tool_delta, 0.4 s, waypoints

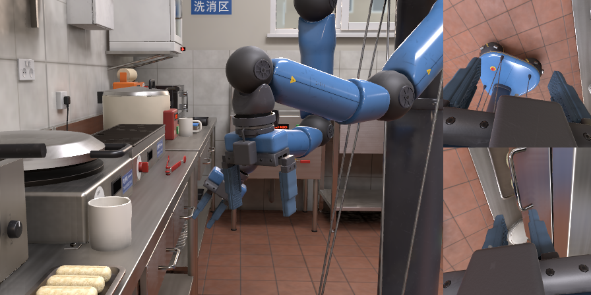R -43 348 1175, -55 84 2, -84 -55 3, 32. L 67 212 802, 10 99 6, -81 5 58, 94. Camera 493, 0 14 99, 100 0 0

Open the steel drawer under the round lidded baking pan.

R517500623500500500497 L500500501
